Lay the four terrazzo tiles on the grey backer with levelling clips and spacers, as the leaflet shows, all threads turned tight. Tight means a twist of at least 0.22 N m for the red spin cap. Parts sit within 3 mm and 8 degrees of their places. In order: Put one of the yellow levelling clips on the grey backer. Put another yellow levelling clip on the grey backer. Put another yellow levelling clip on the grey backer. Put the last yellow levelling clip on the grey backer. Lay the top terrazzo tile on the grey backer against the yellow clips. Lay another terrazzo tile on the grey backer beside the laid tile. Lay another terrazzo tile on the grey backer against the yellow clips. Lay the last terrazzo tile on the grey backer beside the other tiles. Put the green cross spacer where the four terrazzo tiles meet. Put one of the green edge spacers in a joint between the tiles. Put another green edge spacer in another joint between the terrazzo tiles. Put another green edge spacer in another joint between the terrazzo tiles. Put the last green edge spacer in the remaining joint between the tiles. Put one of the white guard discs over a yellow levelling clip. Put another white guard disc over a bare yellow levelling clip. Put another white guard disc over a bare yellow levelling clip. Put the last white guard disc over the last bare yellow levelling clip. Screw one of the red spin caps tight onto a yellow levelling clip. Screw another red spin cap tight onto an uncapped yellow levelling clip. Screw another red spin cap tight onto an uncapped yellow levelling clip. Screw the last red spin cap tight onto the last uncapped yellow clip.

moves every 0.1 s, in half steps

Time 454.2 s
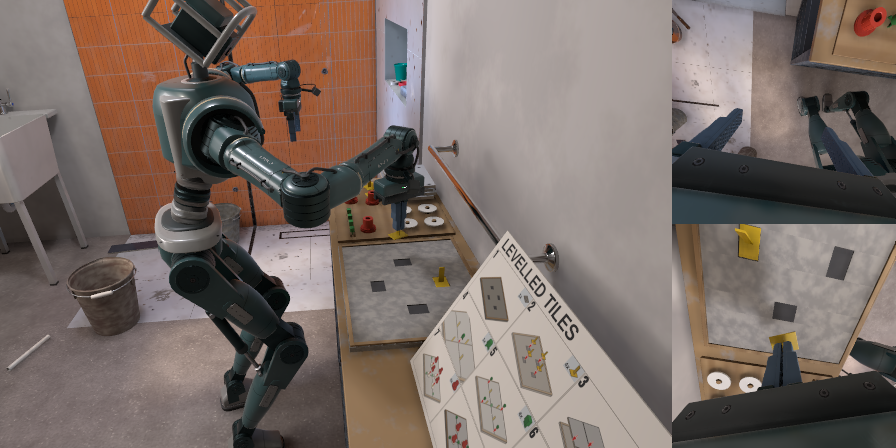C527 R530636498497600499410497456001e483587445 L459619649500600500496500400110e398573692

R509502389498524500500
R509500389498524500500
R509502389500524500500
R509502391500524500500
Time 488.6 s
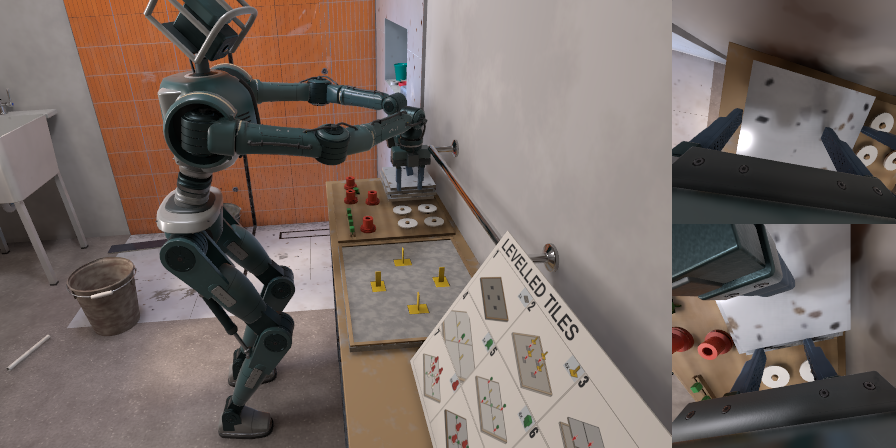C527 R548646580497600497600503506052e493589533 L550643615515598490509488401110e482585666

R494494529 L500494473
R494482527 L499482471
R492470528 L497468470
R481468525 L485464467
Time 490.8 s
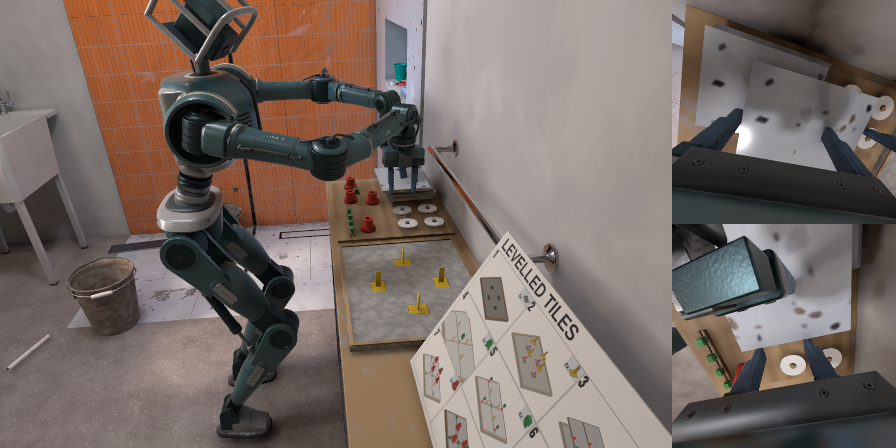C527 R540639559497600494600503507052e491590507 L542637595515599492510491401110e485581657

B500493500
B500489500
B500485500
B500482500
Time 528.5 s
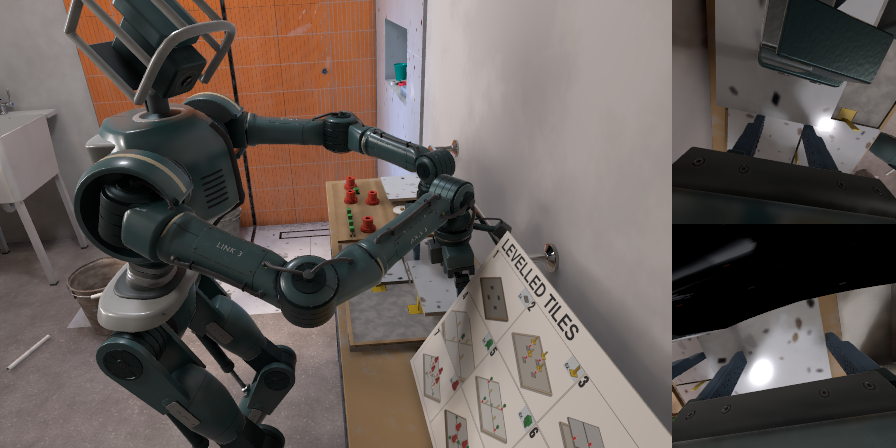C527 R551640438510599509502508400110e485598390 L546640473499600504400500495051e499582530

R522532534 L521526478
R508540532 L507536475
R499538531 L499532474
R496526530 L497522473
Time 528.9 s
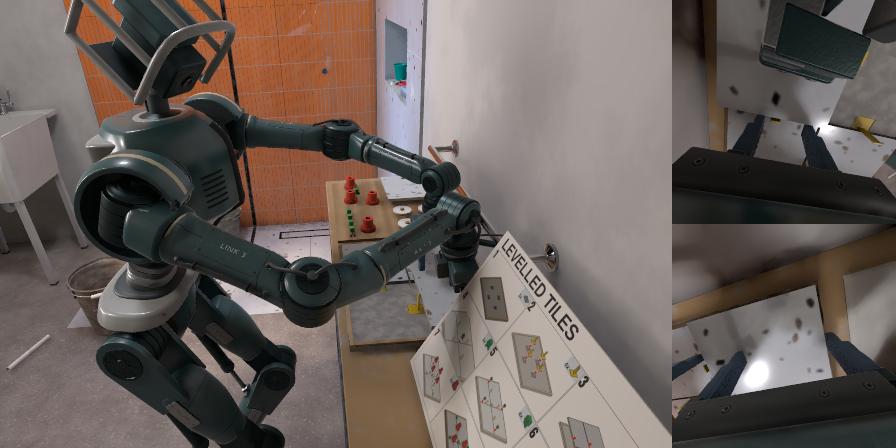C527 R554648439510599509502508400110e486601394 L548647473499600504400500494051e499586528

R496514530 L497512473
R496506530 L497504473
L497498473
hold
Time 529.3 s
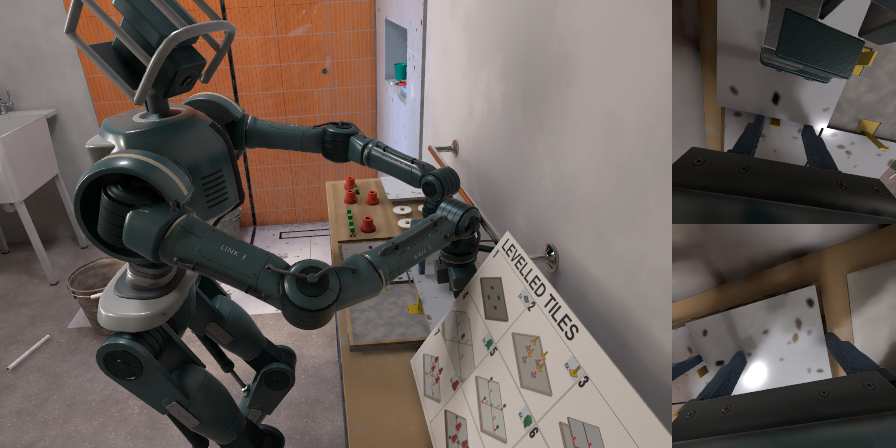C527 R554651439510599509502508400110e485602394 L548650473500600504400500494051e498587527

hold
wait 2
R492494532 L494496476
R489496534 L490498478491504500500
R489500534 L492502477
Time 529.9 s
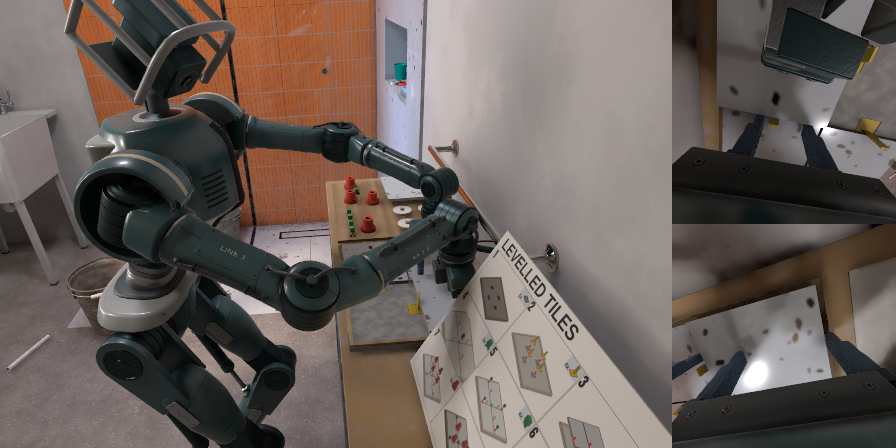C527 R553651439510599509502508400110e485602394 L547650474499600504400499495051e498587528

R492502532 L493504475
R495500528 L497502473
R497496528 L499498472
R499496527 L498498470
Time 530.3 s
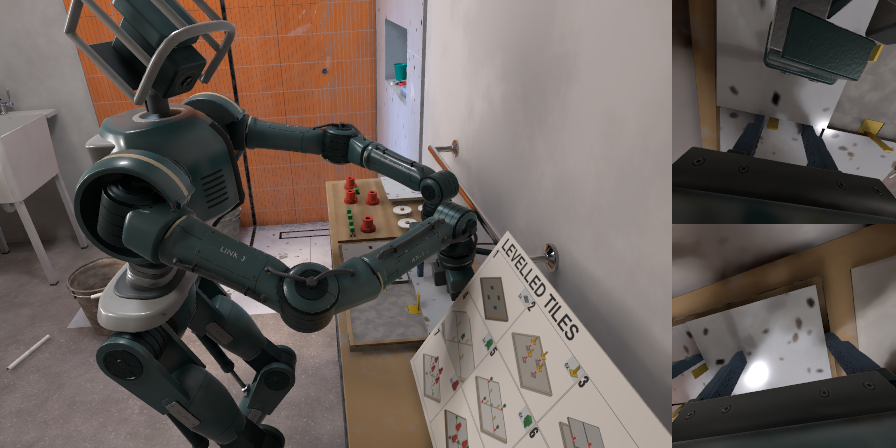C527 R553652439510599509502509400110e485603394 L547652474499600504400499495051e498588528

L498498470
hold
hold
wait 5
R498496521 L499496478493502499500
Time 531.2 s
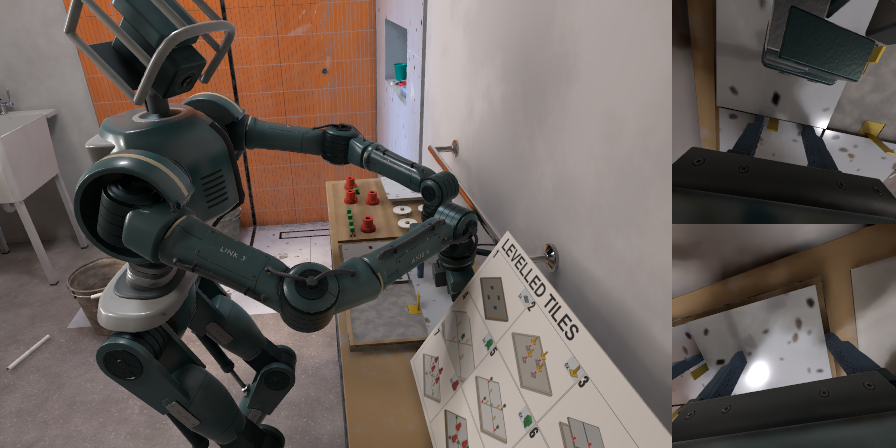C527 R553653439510599509502508400110e485603394 L547652474499600504400499495051e498588527

R499496512504500500500 L499496483495500498500
R499498507 L501498488497500499500
R499498503502500499500 L501500493
R499498498502500499500 L502500495497500499500
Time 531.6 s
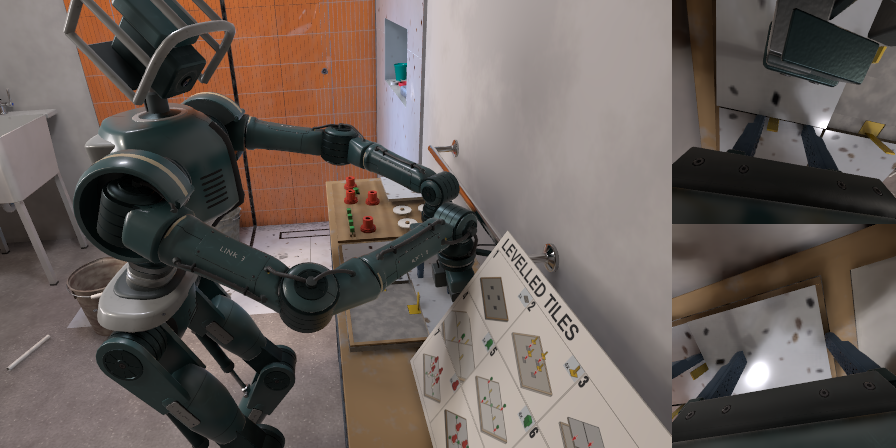C527 R553653439511599509503509400110e485603394 L547652474499600505400499494052e498588527

R500496496 L504500498
R500492496 L503498503
R500488496 L501492506
R499476498 L499480507500500500500
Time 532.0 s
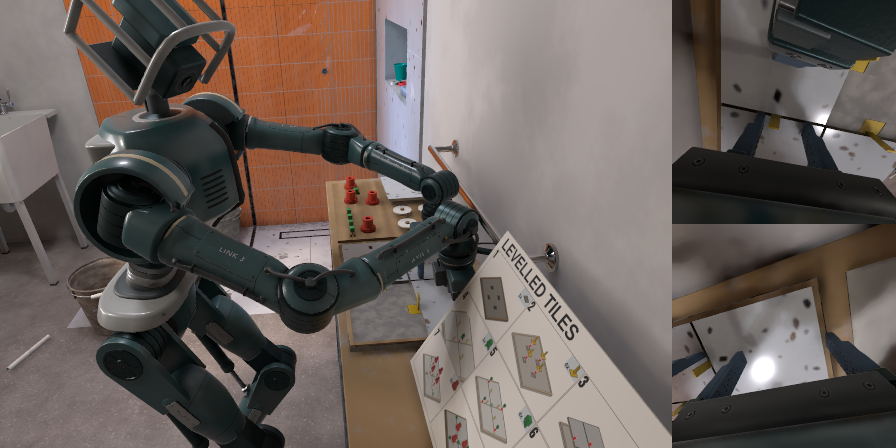C527 R553651438510599509502509400110e485603393 L548651475499600504400499494051e498588528

R500466500 L500466504
R500456500 L501454502
R497454503498500501500 L499452507e505468511
R491464519499502503500 L498464525e501476532
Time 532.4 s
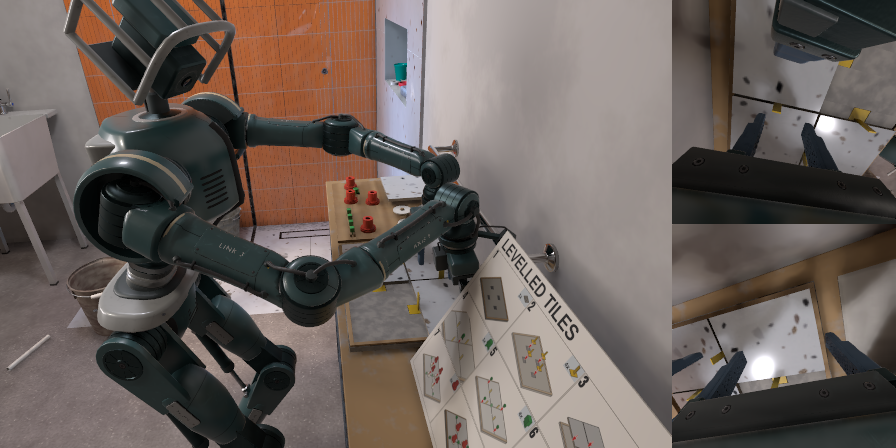C527 R553642439510599509502508400110e486599392 L547642476499600504400500495051e499584530

R487480539502504505500 L495484548498504501500e501492552
R480494559503506507500 L494496570498506501500e493502578
R474498575502508510500 L492500587497508499500e490502590
R468500584503508512500 L491500594497508499500e481502596
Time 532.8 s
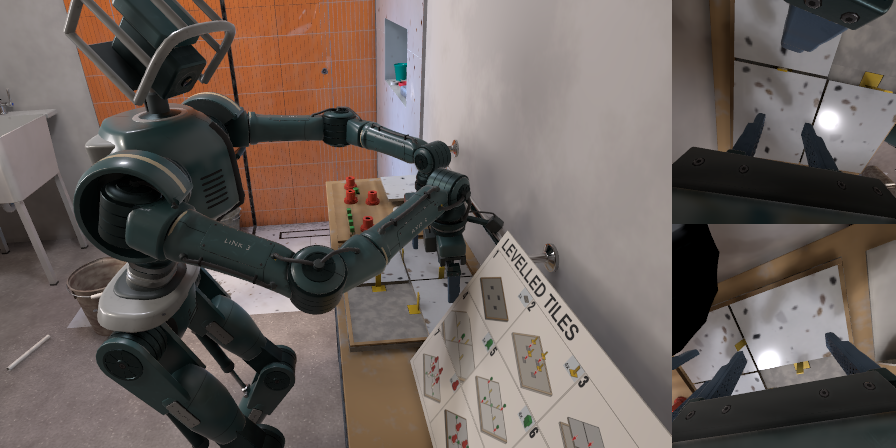C527 R548640452505599510497510401110e488599399 L546641491500600503400500499051e498583545

R470500585505508511500 L491502594496508500500e477500591
R473500578504508509500 L492500587498506501500
R476500565501506508500 L492500576498506501500
R484500547502504505500 L494500555
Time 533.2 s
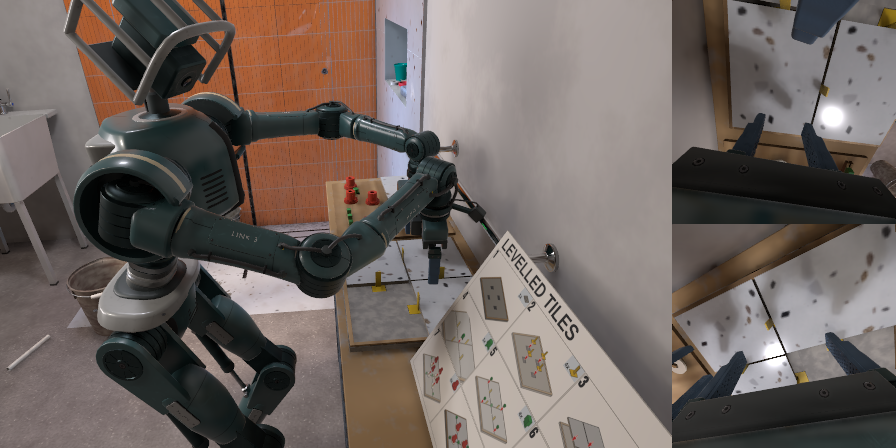C527 R543640467500599512491512401110e490599409 L544641508500600501400500504051e493583561

R490500531502504504500 L497500538
R494500516 L498500521500502500500
R495500509501500502500 L499500512
hold
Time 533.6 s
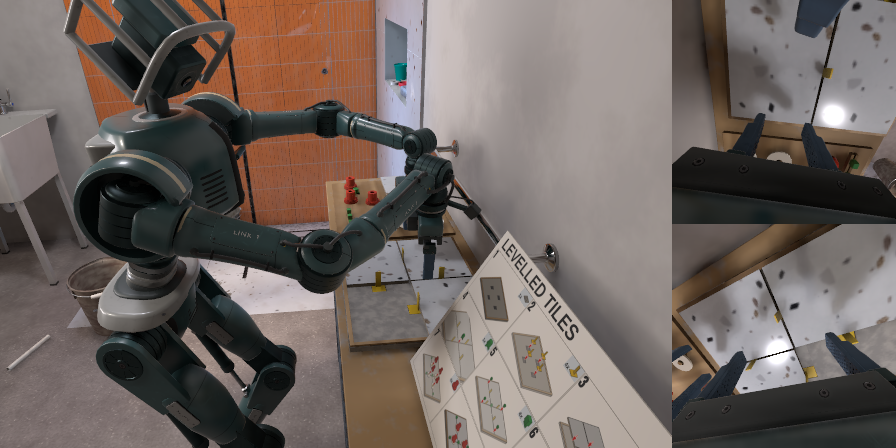C527 R542640470498599512489512401110e490599412 L544641513500600500400500505051e491583566

hold
hold
B500501500
B500503500
B500506501
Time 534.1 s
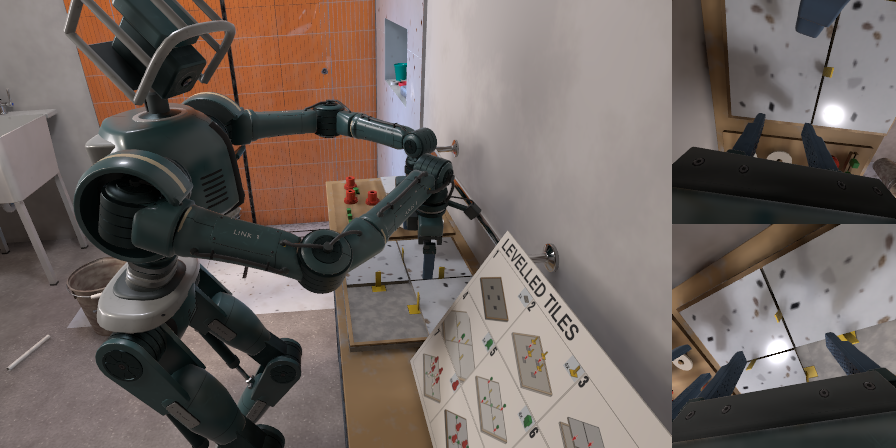C527 R542640470498599513489512401110e490599413 L544641513500600500400500505051e491583566

R501500502 B500510502
B499513502
B499516502
B499519503
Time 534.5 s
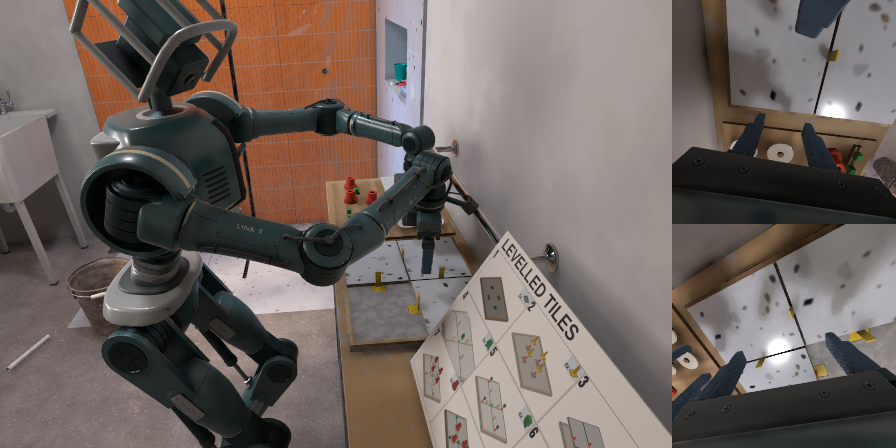C527 R542640476498599513490512401110e490599418 L544641518500600500400500504051e491583572

B499522503
B499525503
B499528504
B499530505
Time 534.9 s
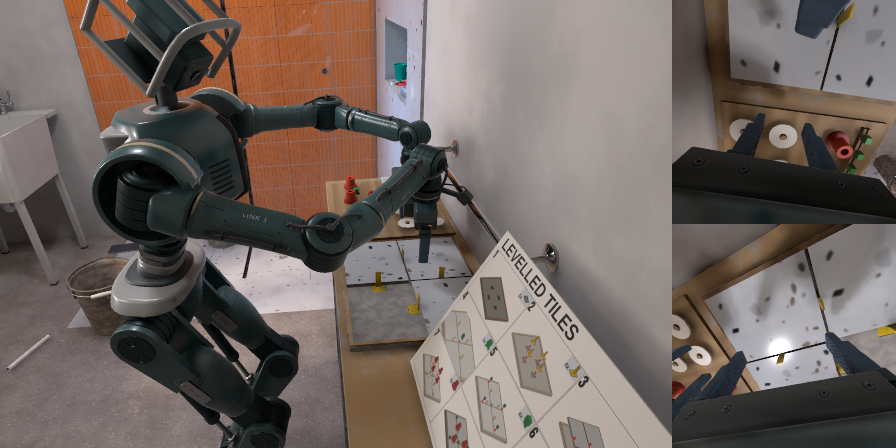C527 R542640488498599513491512401110e491599430 L544641530500600500400500503051e490583583

B499532505
B498534505
B498536505
B498537505
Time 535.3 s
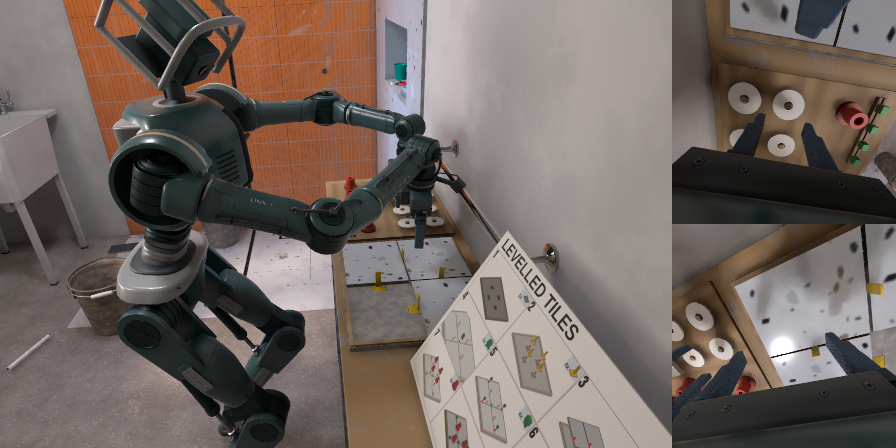C527 R542640504498599513493512401110e492599445 L543641547500600500400500502051e488583598

B499538505
B498540506
B498541506
B498541506
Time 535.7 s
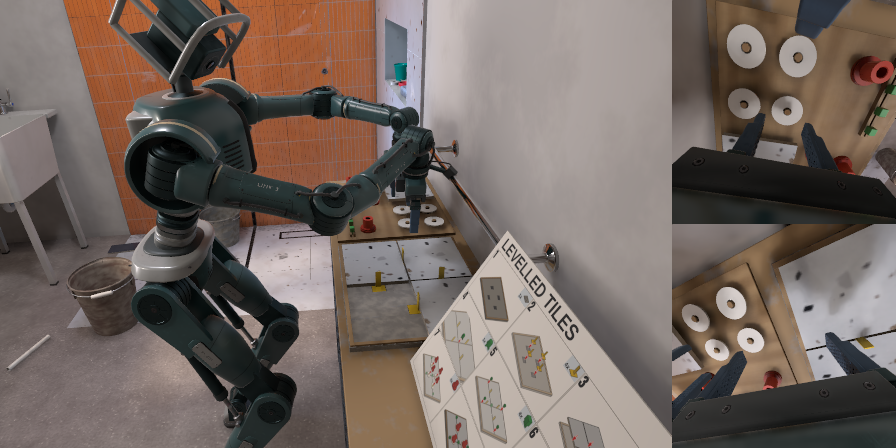C527 R541640523498599512494512401110e492599463 L541641566500600500400500500051e486583616

B498541506
B498540506
B498540505
B499539505
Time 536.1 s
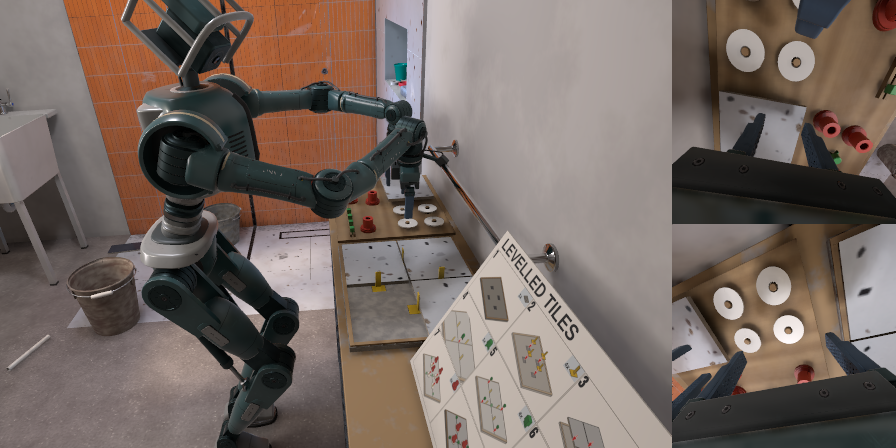C527 R540640543497599512496512401110e492599481 L540641585500600500400500498051e484583634

B499539506
B498538506
B498536505
B498535505
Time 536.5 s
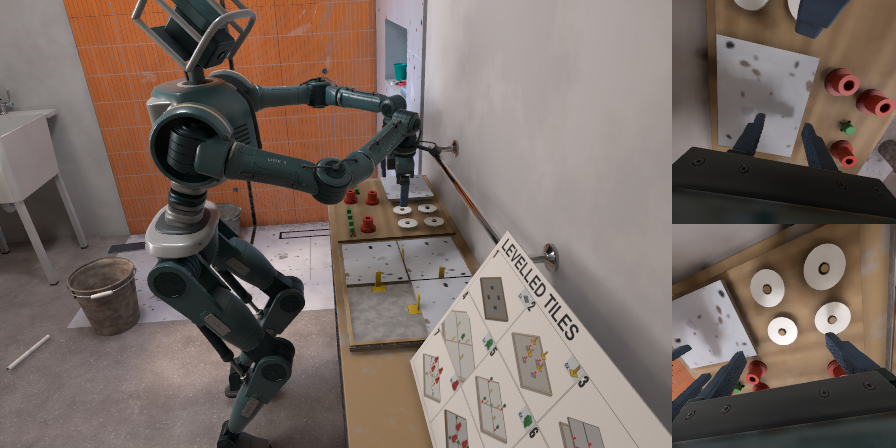C527 R539640561497599512497512401110e492599499 L538641603500600500400500497051e481583652

B499532505
B499530504
B499528504
B499526503
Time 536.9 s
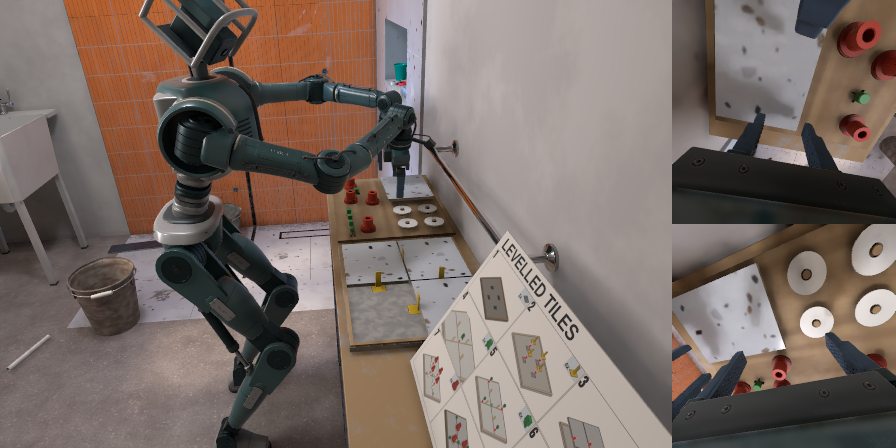C527 R538640575497599512499512401110e492599513 L537641618500600500400500495051e479583666

B499522503
B499519503
B499516503
B500514502
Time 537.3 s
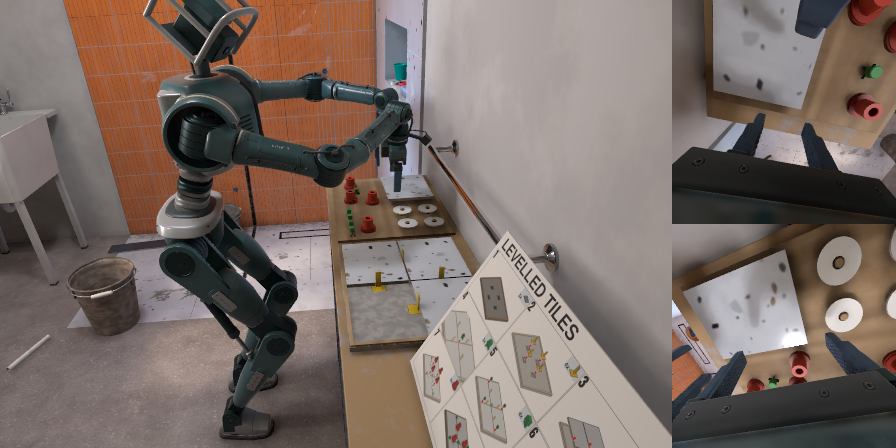C527 R538640585497599512500512401110e492599522 L535641627500600500400500495051e477583675

B500511501
B500507501
hold
hold
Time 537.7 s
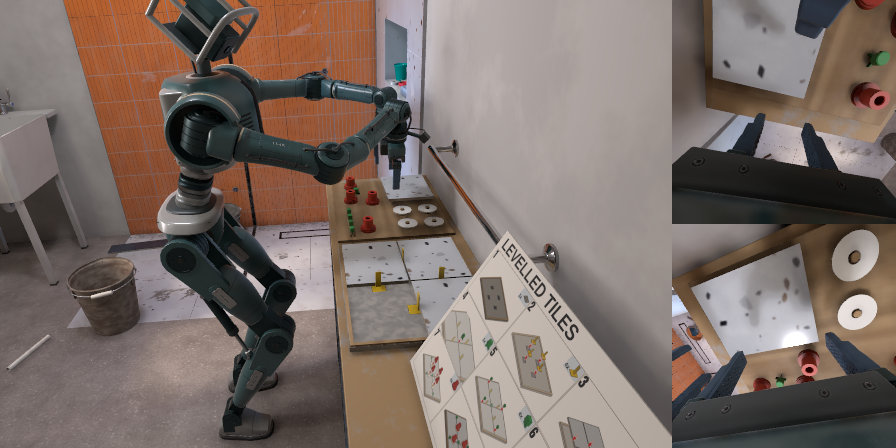C527 R537640589497599512500512401110e492599526 L535641631500600500400500494051e477583678

hold
hold
hold
R515506499 L514506498500500500488
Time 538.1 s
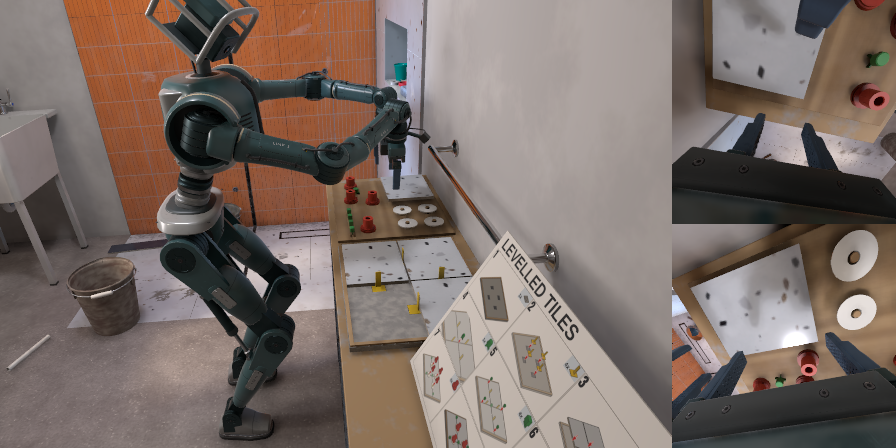C527 R537640588497599512500512401110e492599525 L535641631500600500400500494051e477583678

R529512499 L529514493
R546520500 L545522490
R555526501500498500500 L551528490
R547530502 L541534491
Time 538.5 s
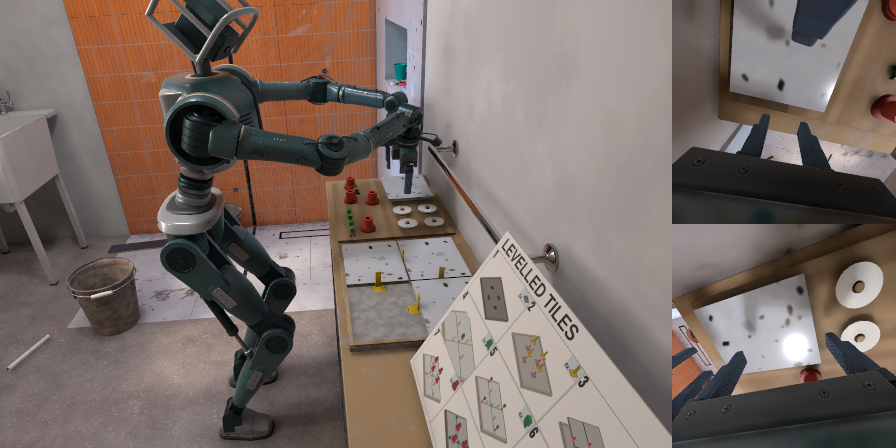C527 R547645588496599512500513401110e492596532 L544646629499600500400499494039e481585670

R528532503 L527536491
R513530506499500498500 L512530492
R503526510 L503524489
R501514515 L500512487499502498500
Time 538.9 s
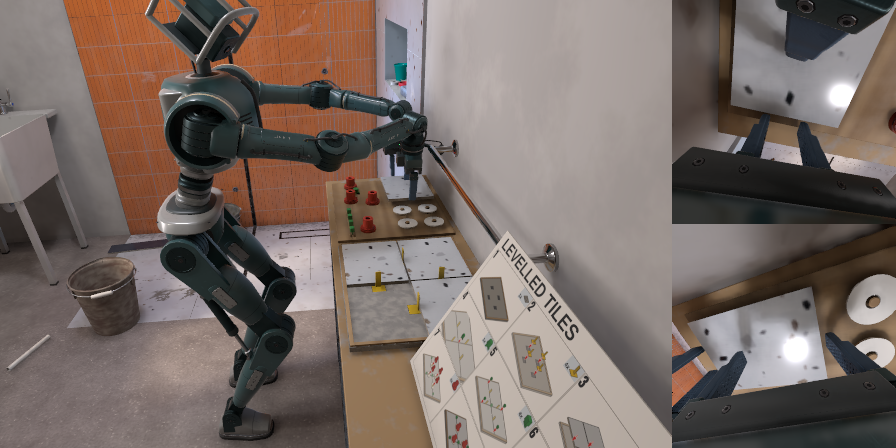C527 R550650589497599512501512401110e491596538 L547652627499600500400499494039e483588665

R499504517 L501502483
R498498520 L500496481500502500500
R497496522 L501496477
R496496527 L501494472
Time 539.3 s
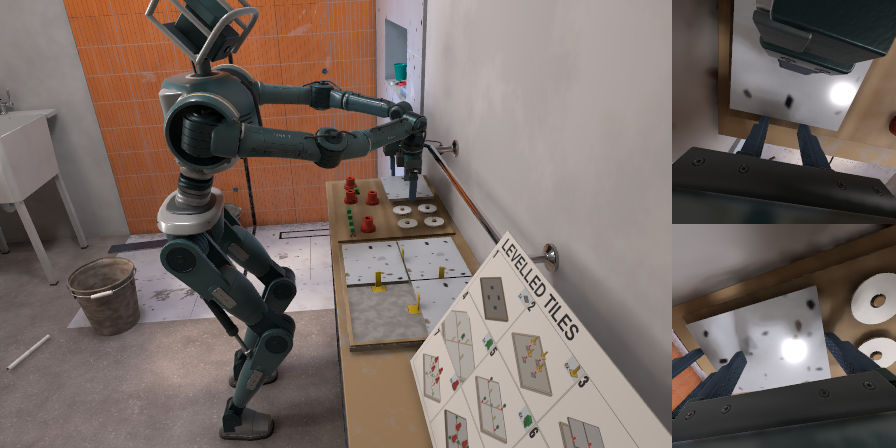C527 R550651591497599510500510400110e491595541 L547652626500600502400500495040e483588664

R497492528 L501492470496504499500
R495478529 L499480471
R495460529 L498464469
R492446528 L496448468
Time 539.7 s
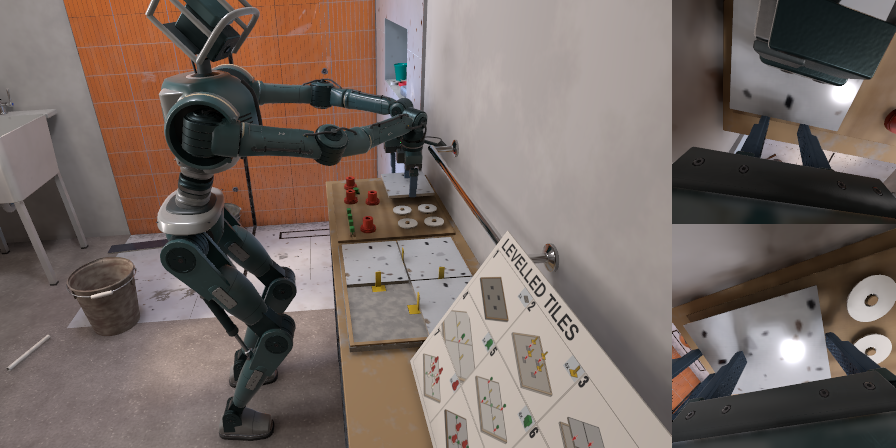C527 R550647591497600508500508400110e491593542 L547648626500600504400500495040e484587663

R488442527 L491446467e501474504
R473454519510496499500 L472458461491500499500e497480516
R454468513511492501500 L450474451491496499500e492488526
R431480501511488501500 L426482440492494501500
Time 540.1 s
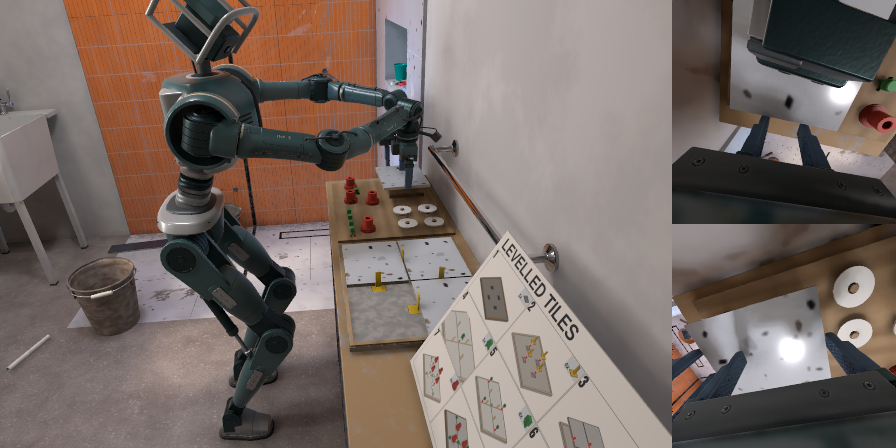C527 R544641588496600508503508400110e492594535 L541642623500600504400500491040e483583667

R414482494511486501500e496544417 L407482433492492501500
R402482490511484501500 L394482427489490499500
R398482489511484501500 L392484426489488499500
R403484492511484501500e488518430 L397486428489488499500
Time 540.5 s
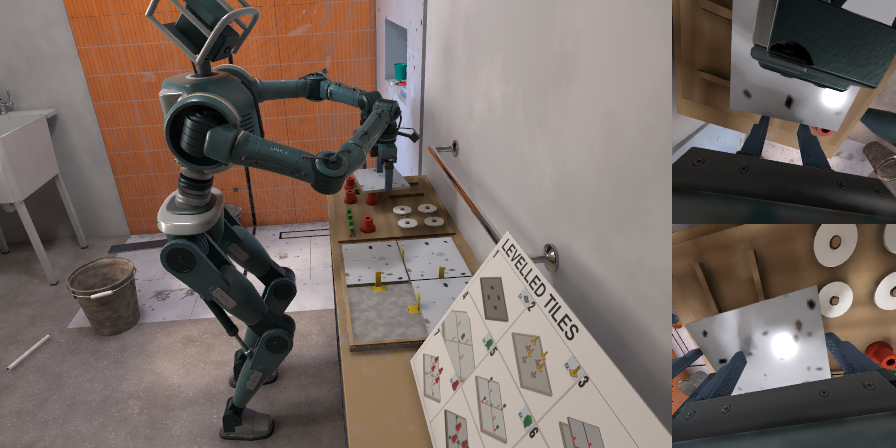C527 R529639581496600507512508401110e491602517 L522640616500600504401501483040e479583675

R413486497511486503500e490504438 L409486433489490499500
R430488504511488503500e493496454 L431486443489494499500
R446490513511492503500e496492470 L452488450489496499500
R463490521513494502500e498492482 L472490459
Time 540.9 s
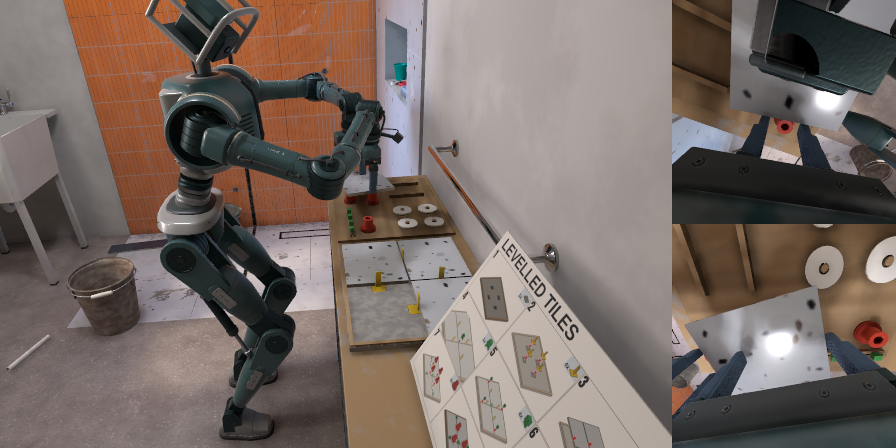C527 R516637575495600506520507402110e489601506 L506638609499600505403500475040e478583676

R473492526e498502494 L486490464
L496492468
R486494530
L501492470489502497500
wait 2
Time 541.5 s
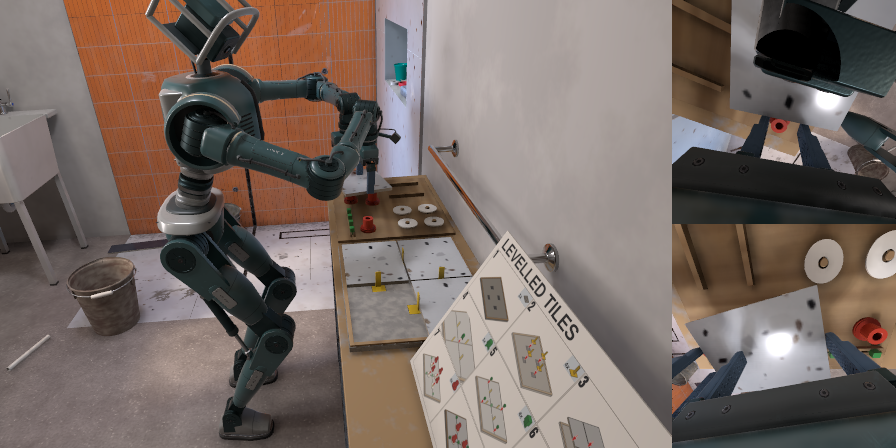C527 R514637575495600507521508402110e489600504 L505638609499600505403500475040e478583676

hold
B500499500
B500497499
B501494498
B501491498
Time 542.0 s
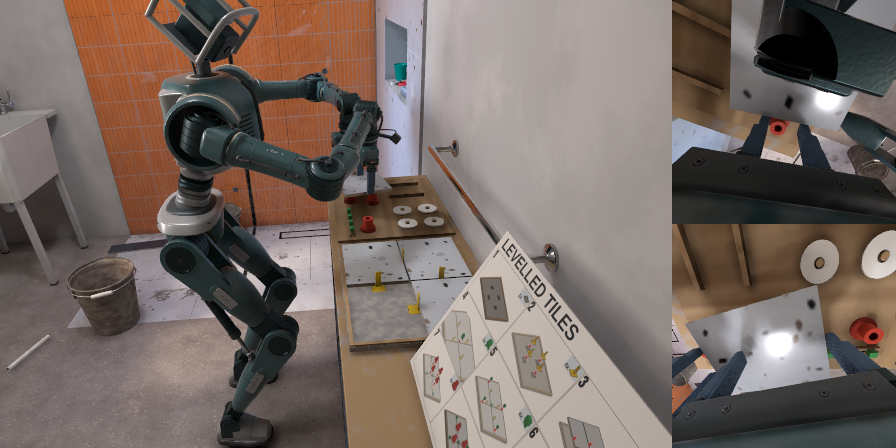C527 R514637573495600507520508402110e489600503 L505638607499600505403500475040e479584675

B501488497
B501485496
B502483496
B502480495
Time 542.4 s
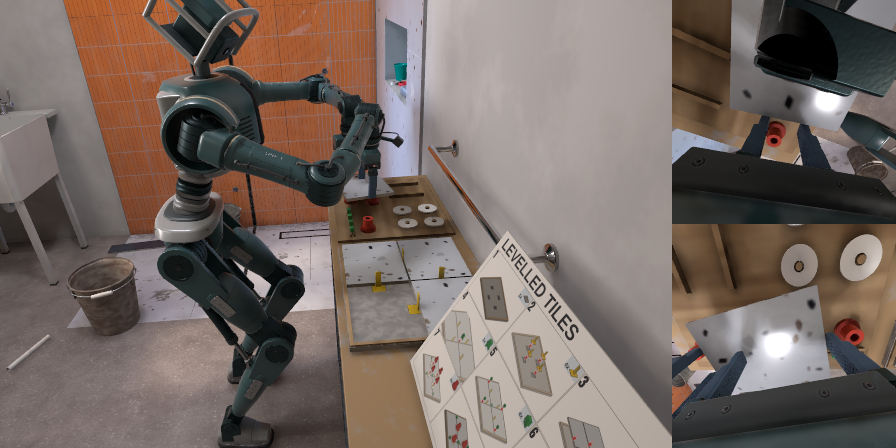C527 R515637565495600507519508402110e489600496 L506638599499600505403500476040e480584668

B502477494
B502474493
B503472493
B503470493
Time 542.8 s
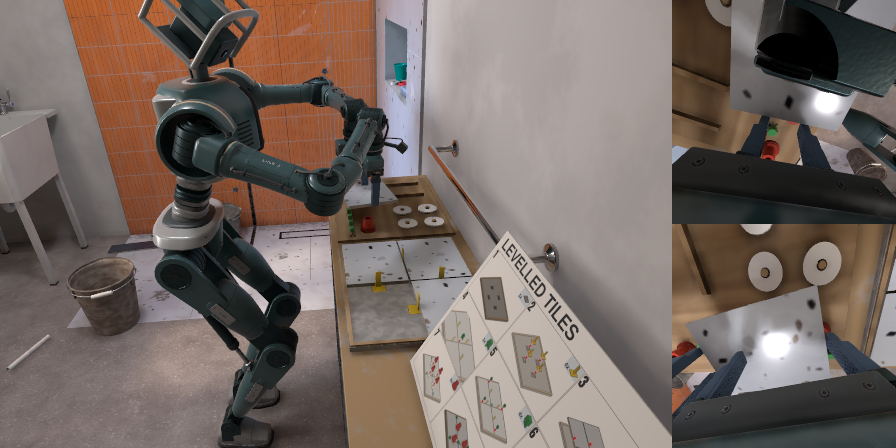C527 R516637554495600507518508402110e489600484 L508638588499600505402500478040e483584656

B503468492
B503466491
B503465491
B503463491
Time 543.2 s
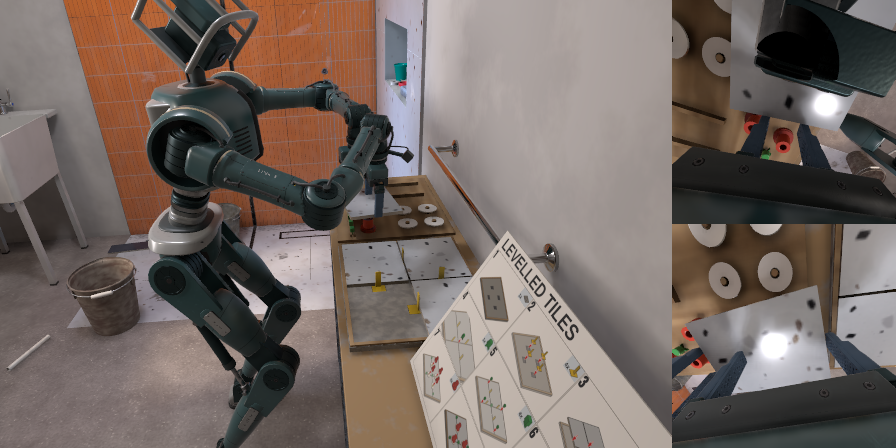C527 R518637535495600507515508401110e489600468 L511638569499600505402500481040e487584640

B503462491
B503461490
B504460489
B504459489
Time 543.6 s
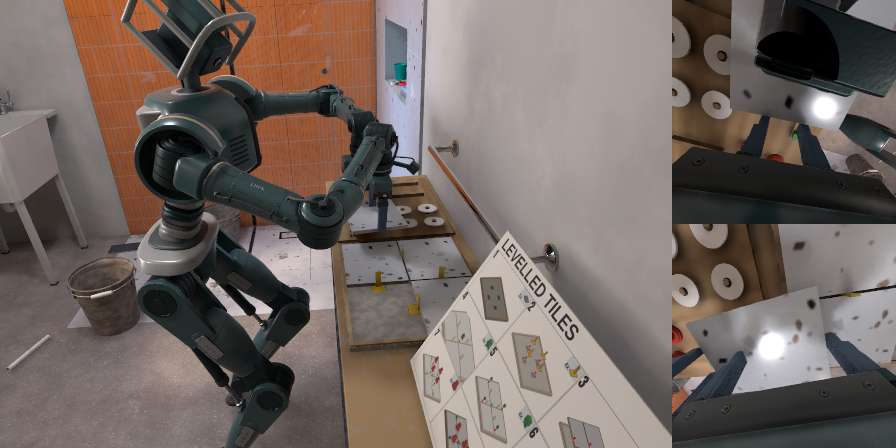C527 R519637515495600507512508401110e488600449 L513638550499600505401500484040e491584622

B504458490
B503459490
B503459490
B503459490
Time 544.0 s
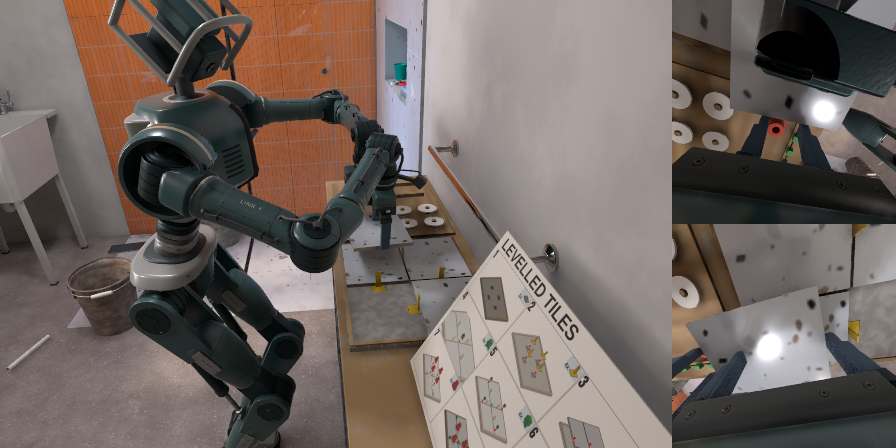C527 R519637494496600507509508401110e486600429 L514638529499600505401500487040e495584601

B504460490
B504461489
B504462490
B503463491
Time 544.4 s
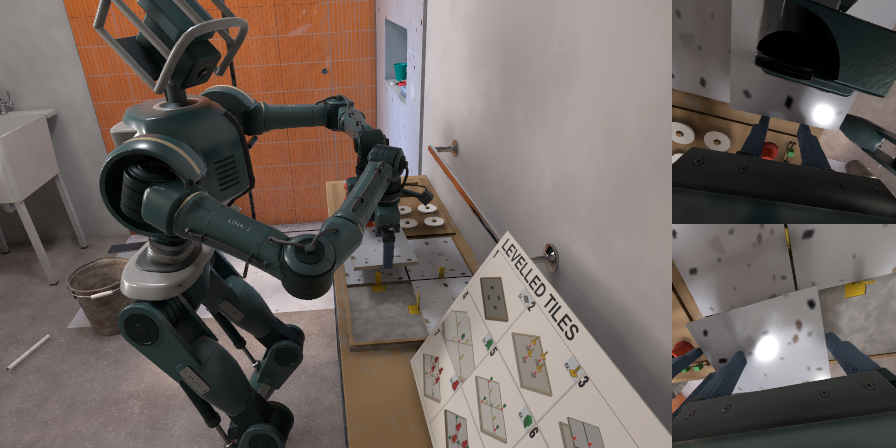C527 R519637474496600507506508400110e484600410 L515638509499600505401500489040e498584582

B503464491
B503465491
B503467492
B503470492
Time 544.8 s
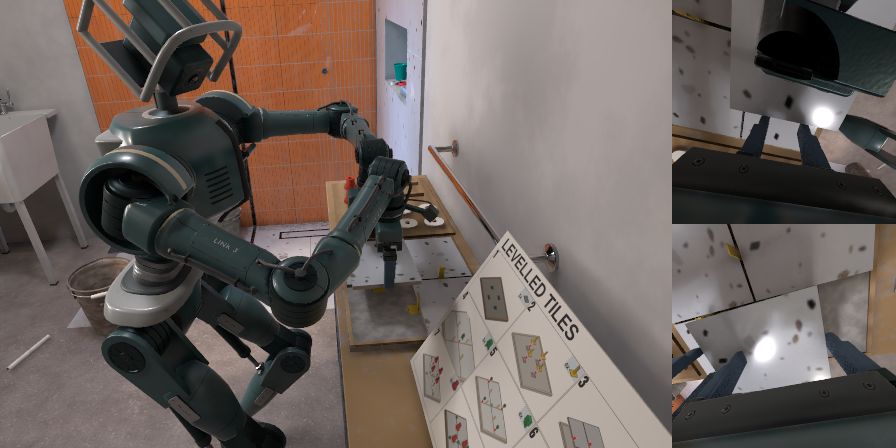C527 R518637457496600508504508400110e482600393 L515638492499600505400500492040e500584565

B502472493
B502474493
B502477494
B502480495
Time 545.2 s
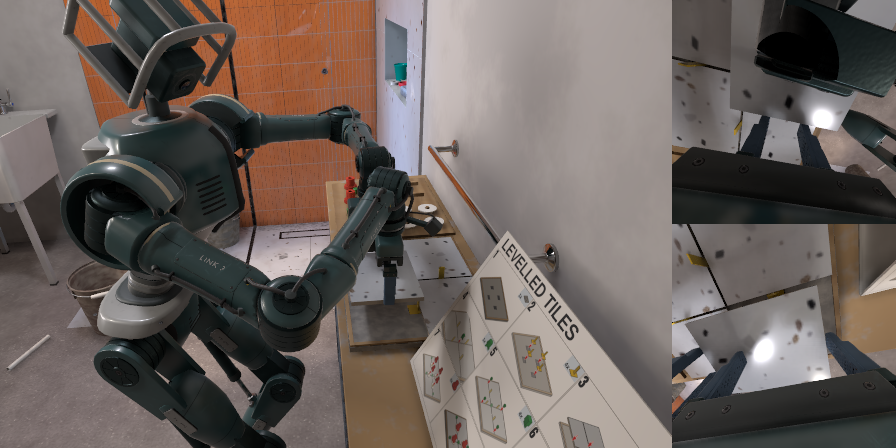C527 R517637444496600508502508400110e479600381 L515638480500600505400500494040e501584552

B502482496
B501485496
B501487497
B501490498
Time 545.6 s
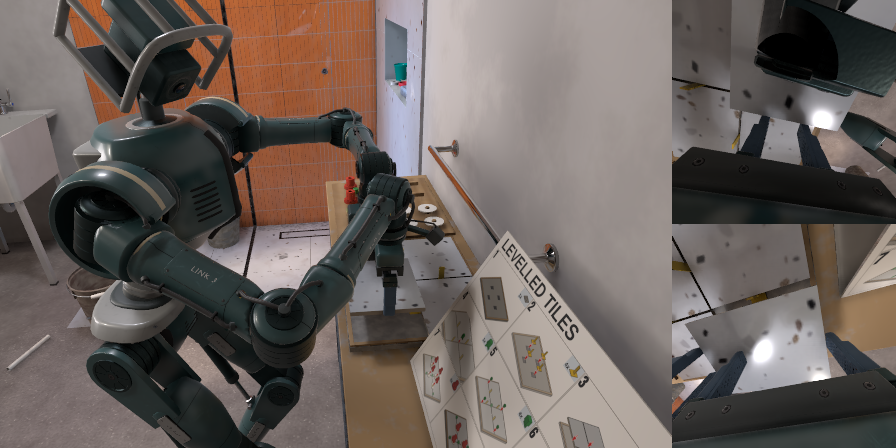C527 R517637437496600508501508400110e478600373 L514638472500600505400500495040e502584544

B501494498
B500497499
hold
hold
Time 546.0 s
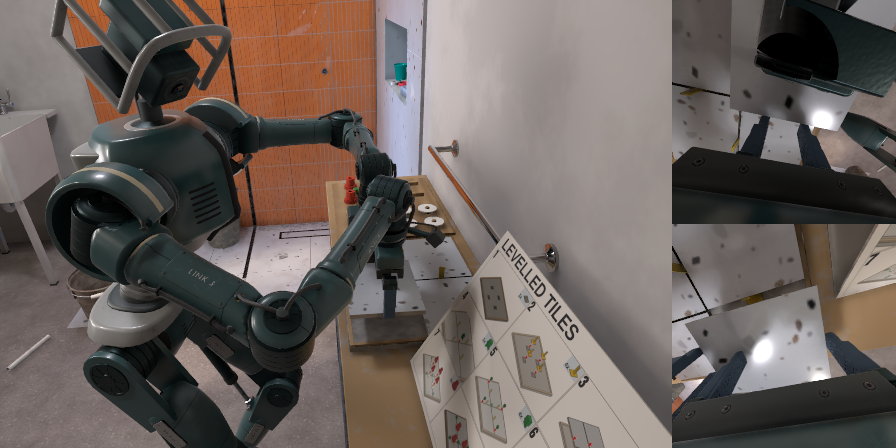C527 R516637436496600508500508400110e478600371 L514638471500600505400500495040e502584542

hold
R496496532 L498494471
R498506536 L500504475
R499522539512498500500 L499516478488500500500
R499538539 L499528478
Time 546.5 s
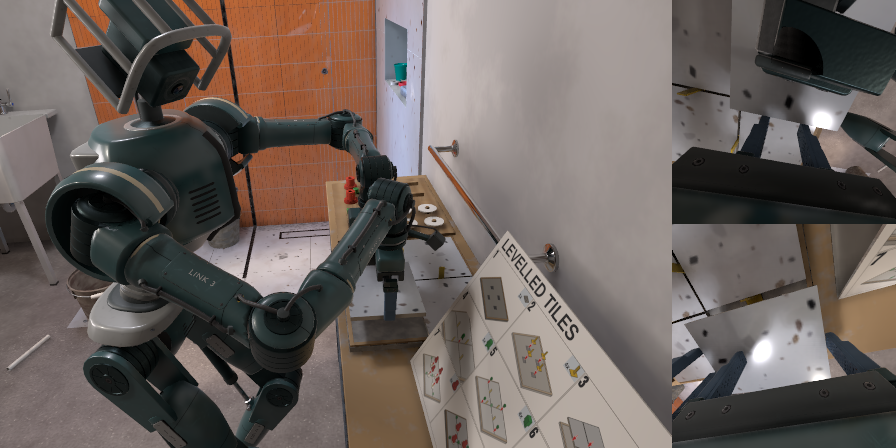C527 R517640436496600507501507400110e478601372 L515640472499600505400500495040e502585543

R498544536513498499500 L500536475
R497540534 L499532473
R496530532 L498522471
R496516532 L498510471
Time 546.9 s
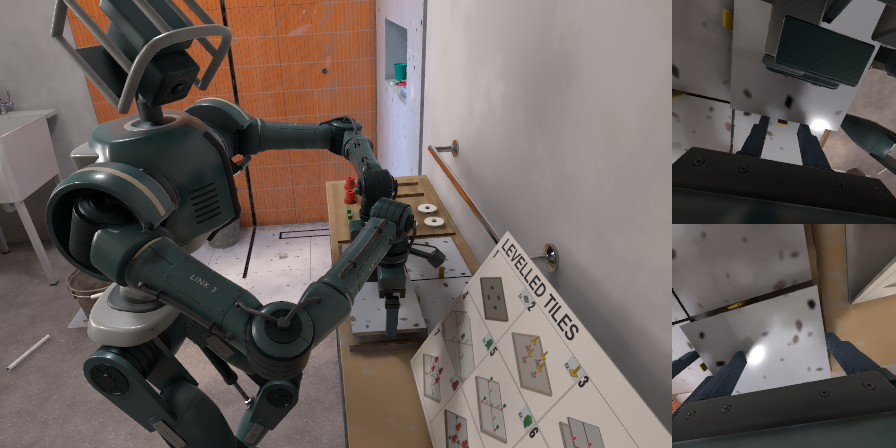C527 R517649437496600508501508400110e476605373 L515648472499600505400499494040e501588543

R496504532 L498504471
R496498532
hold
hold
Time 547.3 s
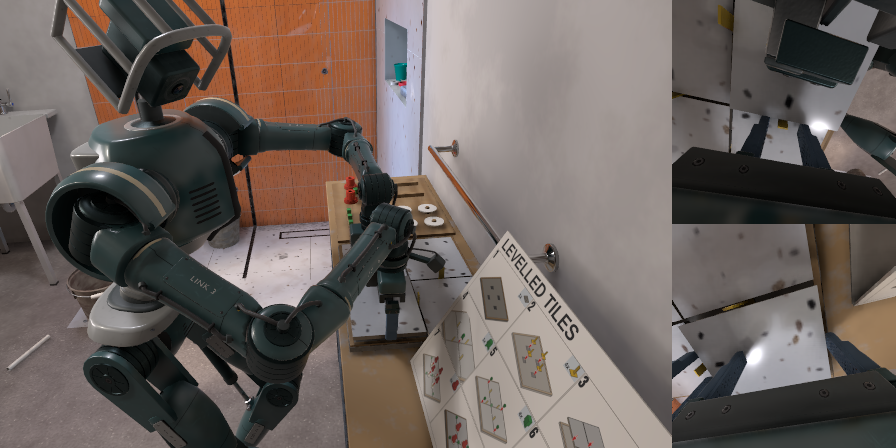C527 R517651437496600508501508400110e476606373 L515649472499600505400499494040e501589543

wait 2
R498494536 L500496475
R501494538 L501498478
R500498537 L501502478
R497500534 L500504475
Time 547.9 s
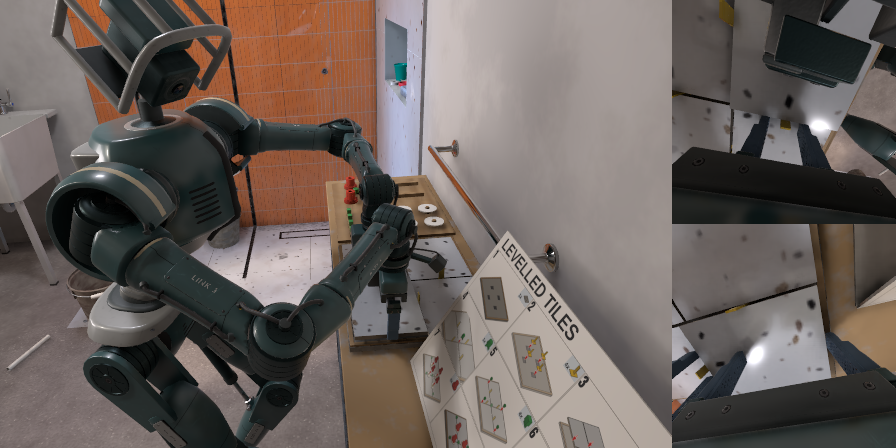C527 R518652438496600508501508400110e476606374 L516651473499600505400500494040e501589544

L498502471
R494496529 L497498470
R494496529 L495498471
L495498471
